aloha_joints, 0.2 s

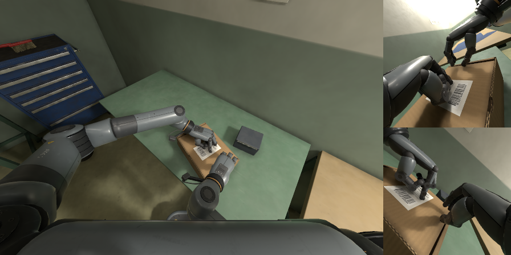R joints -23 19 -58 123 -76 -90 87, 346 -133 109, 41 -29 -86, 68 -54 50, 21, tips 17 29 124, 25 66 125, 6 65 124, -14 66 121. L joints 54 40 -68 96 128 -49 -67, 418 -86 94, -28 -40 -88, 21 86 -46, 0, tips 24 -43 81, 24 -49 124, 6 -44 75, -13 -40 67. Torso joints 692. Base. Head 0 52. Camera 123 1 640, 62 0 -79, 0 -100 0
[0.941, 0.696, -1.187, 1.675, 2.228, -0.861, -1.168, 0.00, 0.024, -0.043, 0.081, 0.024, -0.049, 0.124, 0.006, -0.044, 0.075, -0.013, -0.040, 0.067, -0.408, 0.328, -1.005, 2.142, -1.322, -1.579, 1.520, 0.22, 0.017, 0.029, 0.124, 0.025, 0.066, 0.125, 0.006, 0.065, 0.124, -0.014, 0.066, 0.121, 0.692, 0.000, 0.000, 0.000, 0.001, 0.909]

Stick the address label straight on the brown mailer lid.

[0.952, 0.650, -1.187, 1.623, 2.218, -0.866, -1.168, 0.00, 0.024, -0.044, 0.080, 0.024, -0.053, 0.125, 0.006, -0.044, 0.075, -0.013, -0.040, 0.067, -0.407, 0.329, -1.001, 2.135, -1.315, -1.575, 1.523, 0.31, 0.016, 0.020, 0.124, 0.026, 0.066, 0.125, 0.006, 0.065, 0.124, -0.014, 0.066, 0.121, 0.692, 0.000, 0.000, 0.000, 0.001, 0.909]
